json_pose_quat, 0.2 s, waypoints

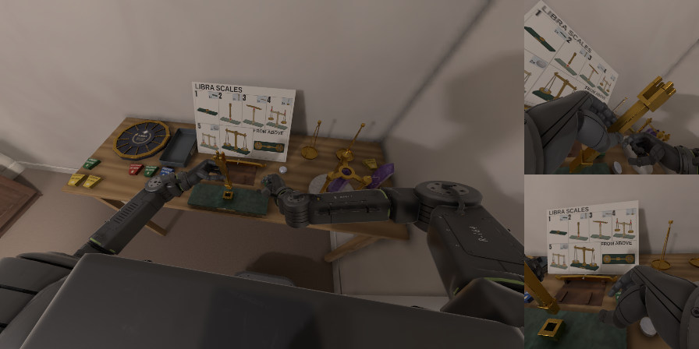R 430 59 112, 14 69 -71, 98 -21 0, 14, tips 12 21 104, 13 58 105, 6 37 62, -8 34 55, -18 33 50. L 430 182 169, -6 -100 -6, -99 7 -9, 11, tips 12 -25 104, 17 -48 105, 4 -48 105, -10 -48 102, -23 -45 91. Base. Head 8 56. Camera 124 12 638, 56 8 -83, 15 -99 0
{"right": {"position": [0.430, 0.059, 0.112], "rotation": [0.240, -0.719, -0.582, -0.295], "gripper": 0.014, "thumb": [0.012, 0.021, 0.104], "index": [0.013, 0.058, 0.105], "middle": [0.006, 0.037, 0.062], "ring": [-0.008, 0.034, 0.055], "little": [-0.018, 0.033, 0.050]}, "left": {"position": [0.430, 0.182, 0.169], "rotation": [0.477, 0.474, -0.554, 0.491], "gripper": 0.011, "thumb": [0.012, -0.025, 0.104], "index": [0.017, -0.048, 0.105], "middle": [0.004, -0.048, 0.105], "ring": [-0.010, -0.048, 0.102], "little": [-0.023, -0.045, 0.091]}, "base": [0.000, 0.000, 0.000], "head": [0.146, 0.971]}

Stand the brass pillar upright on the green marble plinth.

{"right": {"position": [0.430, 0.059, 0.113], "gripper": 0.020, "thumb": [0.012, 0.017, 0.105], "index": [0.012, 0.062, 0.105], "middle": [0.005, 0.036, 0.062], "ring": [-0.009, 0.034, 0.056]}, "left": {"position": [0.419, 0.193, 0.157], "rotation": [0.491, 0.490, -0.510, 0.508], "gripper": 0.000, "thumb": [0.014, -0.046, 0.097], "index": [0.017, -0.037, 0.100], "middle": [0.004, -0.042, 0.102], "ring": [-0.011, -0.046, 0.101]}, "head": [0.143, 0.970]}
